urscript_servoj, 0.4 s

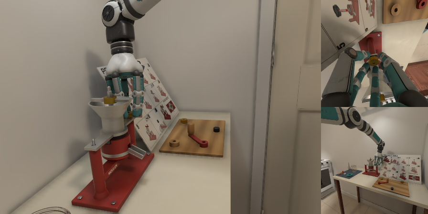R joints 33 70 47 12 73 -135, 666 -329 154, -3 24 -97, -14 96 24, 38, tips 0 -31 146, 25 -4 155, 14 21 155, -12 22 156, -26 -2 155. Torso joints 791. Base. Camera 624 274 320, -7 -96 -27, -99 9 -6
servoj([0.5681, 1.2153, 0.8166, 0.2012, 1.2700, -2.3586])
rq_move(193)
set_thumb([0.000, -0.031, 0.146])
set_index([0.025, -0.004, 0.155])
set_middle([0.014, 0.021, 0.155])
set_ring([-0.012, 0.022, 0.156])
set_little([-0.026, -0.002, 0.155])
set_torso([0.791])
set_base([0.000, 0.000, 0.0000])

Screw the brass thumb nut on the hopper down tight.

rq_move(238)
set_thumb([0.000, -0.014, 0.148])
set_index([0.006, -0.002, 0.148])
set_middle([0.004, 0.006, 0.148])
set_ring([-0.012, 0.017, 0.153])
set_little([-0.006, -0.002, 0.149])
set_base([0.000, 0.000, 0.0002])
